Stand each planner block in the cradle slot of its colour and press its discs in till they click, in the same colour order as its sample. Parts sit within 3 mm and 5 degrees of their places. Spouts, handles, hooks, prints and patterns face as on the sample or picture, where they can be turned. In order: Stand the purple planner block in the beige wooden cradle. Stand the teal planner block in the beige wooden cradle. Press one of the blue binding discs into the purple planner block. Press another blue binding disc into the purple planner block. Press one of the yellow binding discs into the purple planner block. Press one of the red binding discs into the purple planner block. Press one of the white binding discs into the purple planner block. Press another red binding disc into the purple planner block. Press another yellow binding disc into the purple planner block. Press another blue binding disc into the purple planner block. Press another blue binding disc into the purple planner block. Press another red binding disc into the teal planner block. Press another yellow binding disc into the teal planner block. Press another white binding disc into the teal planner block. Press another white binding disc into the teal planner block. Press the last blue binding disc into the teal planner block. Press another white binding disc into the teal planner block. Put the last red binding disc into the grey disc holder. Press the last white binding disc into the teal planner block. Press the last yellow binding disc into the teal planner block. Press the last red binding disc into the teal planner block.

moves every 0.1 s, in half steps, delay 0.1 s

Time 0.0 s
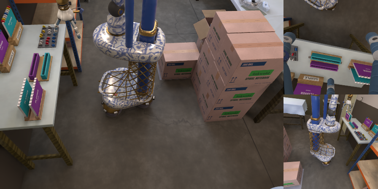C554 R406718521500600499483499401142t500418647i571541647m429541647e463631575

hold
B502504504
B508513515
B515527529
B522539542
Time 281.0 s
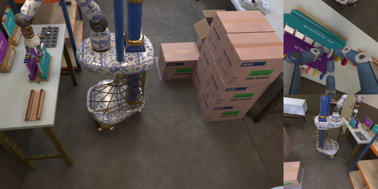C554 R354750500500600500517500401025t500477647i516509646m482510647e411639533

R498490503500508500500t500503499i499500500m503499499
Rt500500501i504502502m497502502
hold
hold
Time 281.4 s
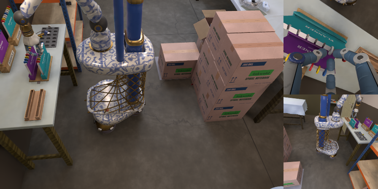C554 R354748500500600500513500401016t500482646i513508646m487508646e412638533

Rt500505500i497498500m504498500
Ri496498500
Rt500505500i496498500m505497500
Rt500505500i496498500m505497500
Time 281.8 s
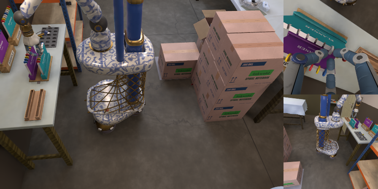C554 R354748500500600500513500401011t500486647i512507646m489507647e412638533

Rt500505500i496498500m505497500
Rt500505500i496498500m505497500
Rt500505500i496497500m505497500
Rt500505500i496497500
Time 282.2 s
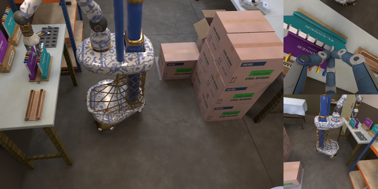C554 R354748500500600500513500401001t500491647i508505647m493504647e412638533

R500504500t500504498i496497498m506497497
R500508500t500506497i494497496m507496495
R500512500i493496496
R500512500m507496496
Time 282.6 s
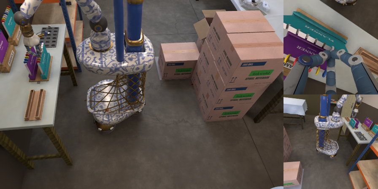C554 R354749500500600500513500401000t500493647i507504647m494504647e412639533

R500510500m508495497
R502514501
R502520501
R501524503i494498498m508496496
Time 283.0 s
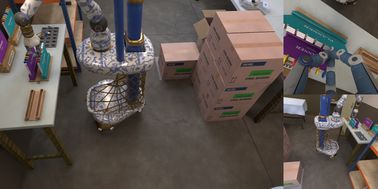C554 R354750500500600500513500401000t500493647i507503646m494503648e411639533

R501526503
Rt500505497m508497496
R500526504t500508496i492497496m511495494
hold
hold
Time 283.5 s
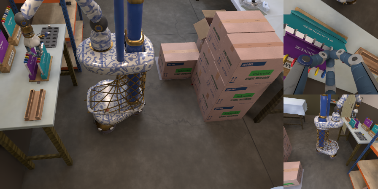C554 R354750500500600500513500401000t500492647i507502645m493503648e411639533

R501512505t500506497i493498498m509496495
R501502505t500499499i499502500m502500498
R500498504t500492500i506505501m494504499
R499494502t500489500i508506501m491505499
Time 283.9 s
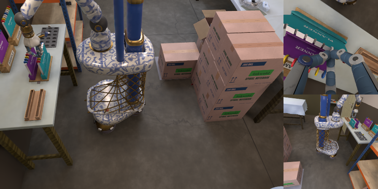C554 R354750500500600500513500401000t500493647i507503646m493504648e411639533

R500480500i508505501
R499468506
R493476540500504500500i502501500
R485494574500506500500
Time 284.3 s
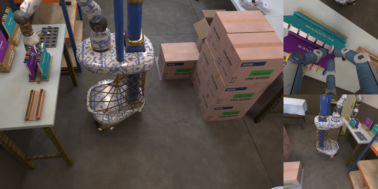C554 R354746501500600500513500401019t500482647i515509647m485508647e413638533

R481512597500508500500
R480520604500508500500
R479524605500508500500
R478526607500508500500
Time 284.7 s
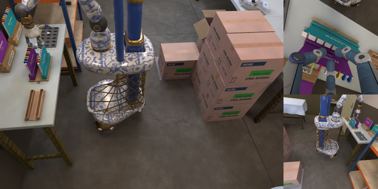C554 R350747519500600500508500400020t500482647i516509647m485509647e414637539

R480526608501508498500
R478526607502508501500
R479526605502508501500
R479526605502510501500
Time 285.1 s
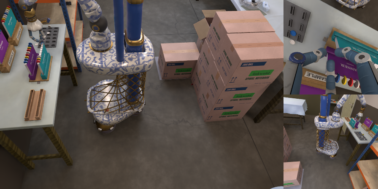C554 R346753541501600499502499400020t500482647i516509647m485509647e410640546

R479528605502510501500
R479530605502510501500
R479530605500510500500
R480530604500508500500
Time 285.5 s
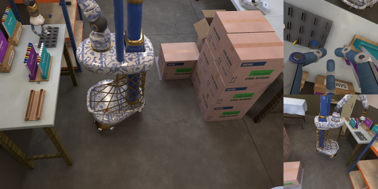C554 R341758563500600500495500400020t500482647i516509647m485509647e404644554

R479530605502508501500
R479530605502508501500
R479530605502510501500
R479530605502510501500
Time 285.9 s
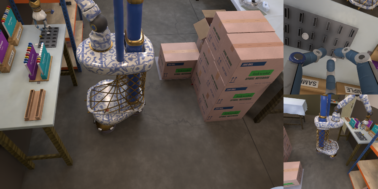C554 R337765585501600499489500401020t500482647i516509647m485509647e397652565

R478530603502508501500
R478530603502508501500
R480530595501508503500
R484528581501508503500
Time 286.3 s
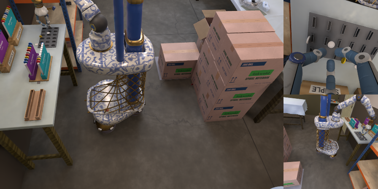C554 R332771607501600500482500402020t500482647i516509647m485509647e392663576

R488530553
R493532528
R497520510
R499506502
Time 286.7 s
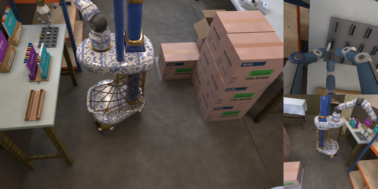C554 R330778620500600499479500402020t500482647i516509647m485509647e389672584

hold
hold
R500504500500496500500
R500508500500490500500
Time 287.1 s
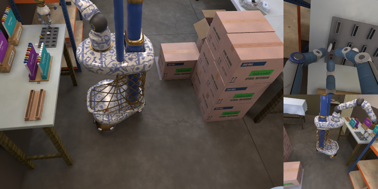C554 R330779620500600500479500402020t500482647i516509647m485509647e389672584

R500510500500488500500
R502508501500486500500
R502510501500486500500
R500514500500488500500
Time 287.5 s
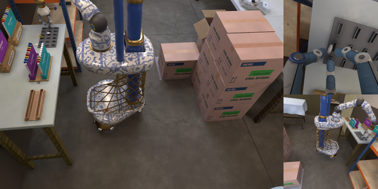C554 R330780620500600500487500401020t500482647i516509647m485509647e389674585

R500524500500492500500
R500528500
R502520501
hold
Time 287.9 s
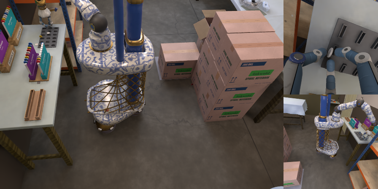C554 R330785620500600500493500400020t500482647i516509647m485509647e388676586

hold
Rt500503500i498499500m503499500
Rt500505500i496498500m505497500
Rt500505500
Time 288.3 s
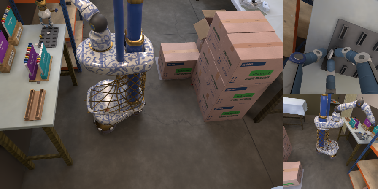C554 R330786620500600500493500400018t500483647i515508647m486508647e388676586

Rt500505500i496498500m505497500
Rt500505500i496497500m505497500
Rt500505500i496497500m505497500
Rt500506497i493496496m508495495
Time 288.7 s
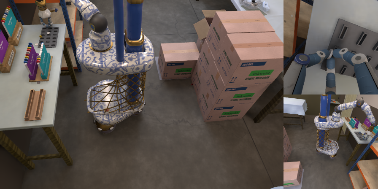C554 R330786620500600500493500400008t500489647i511506647m490506648e388676586

Rt500518489i478487484m523487482
Rt500528479i468481470m534480467
Rt500530476i470479469m537478461
R500496500t500530477i472479472m535478464
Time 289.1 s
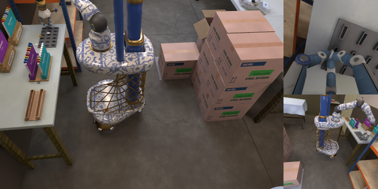C554 R330786620500600500493500400000t500491646i504506643m493505645e388676586

R498482499t500525483i475482477m530481473
R500462496t500521487i479484482m525483478
R504438481e512456475
R509426459
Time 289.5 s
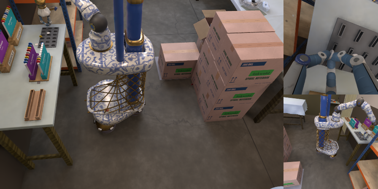C554 R330781620500600500493500400000t500491645i503506643m493505646e389674585

R515434430500496500500t500523485i478483480m527482476
R519454407499494497500t500526482i475482476m530480472
R521466395499494497500t500528479i472480471m533479467
R523468391498494499500t500529478i471480470m534478465
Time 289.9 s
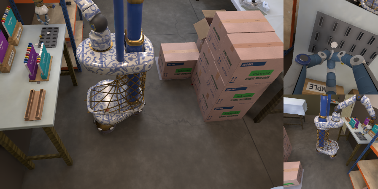C554 R333769604500600500496500400000t500491646i503506643m493505646e393661576

R523466391500494500500
R523468391498494499500
R520470392498494499500m535479465
R522468393
